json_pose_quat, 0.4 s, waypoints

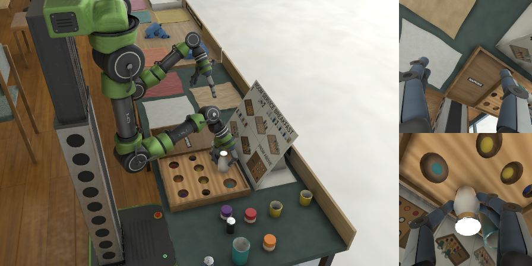R 443 -135 68, 0 0 -100, -77 63 0, 38, tips 0 -27 145, 12 27 146, -12 28 146. L 447 252 192, 0 0 -100, 50 -87 0, 126, tips 0 75 145, 12 -74 147, -12 -74 147. Base. Camera 101 -1199 1135, 17 76 -63, 97 -22 -1
{"right": {"position": [0.443, -0.135, 0.068], "rotation": [0.001, -0.428, 0.904, 0.000], "gripper": 0.038, "thumb": [0.000, -0.027, 0.145], "index": [0.012, 0.027, 0.146], "middle": [-0.012, 0.028, 0.146]}, "left": {"position": [0.447, 0.252, 0.192], "rotation": [0.000, -0.966, -0.258, 0.001], "gripper": 0.126, "thumb": [0.000, 0.075, 0.145], "index": [0.012, -0.074, 0.147], "middle": [-0.012, -0.074, 0.147]}, "base": [0.000, 0.000, 0.000]}

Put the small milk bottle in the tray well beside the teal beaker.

{"right": {"position": [0.443, -0.136, 0.057], "gripper": 0.023, "thumb": [0.000, -0.015, 0.142], "index": [0.012, 0.017, 0.144], "middle": [-0.012, 0.018, 0.144]}, "left": {"rotation": [0.000, -0.966, -0.258, 0.000]}}
